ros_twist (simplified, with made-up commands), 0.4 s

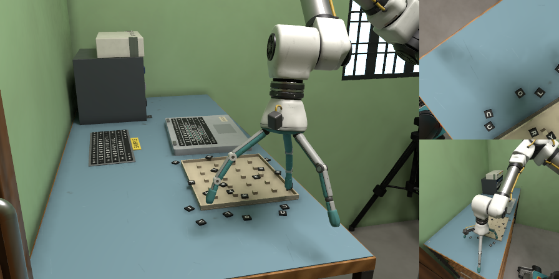R 545 105 51, 11 16 -98, 46 -88 -10, 175, tips 0 -124 183, 107 62 182, -107 62 182. Base. Camera 796 733 415, -19 -93 -33, -98 20 0

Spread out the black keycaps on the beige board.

twist: {linear: {x: -0.103, y: -0.071, z: -0.004}, angular: {x: -0.01, y: 0.02, z: 0.47}}
gripper: {position: 0.175}
thumb: {thumb_x: 0.000, thumb_y: 0.000, thumb_z: 0.000}
index: {index_x: 0.000, index_y: 0.000, index_z: 0.000}
middle: {middle_x: 0.000, middle_y: 0.000, middle_z: 0.000}
cmd_vel: {linear: {x: 0.000, y: 0.000}, angular: {z: 0.000}}
